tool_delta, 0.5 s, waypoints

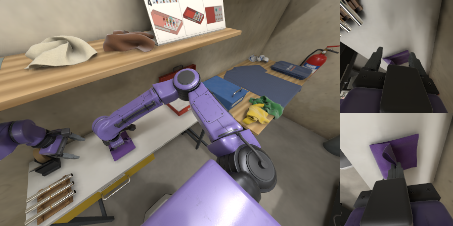R -269 551 285, -16 96 21, -59 -27 76, 3. L -437 512 237, 25 95 19, -8 -17 98, 74. Base. Head -38 48. Camera 616, 0 74 67, 100 0 0

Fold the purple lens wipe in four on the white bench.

R501541530530500499501 L500500500 B500500500
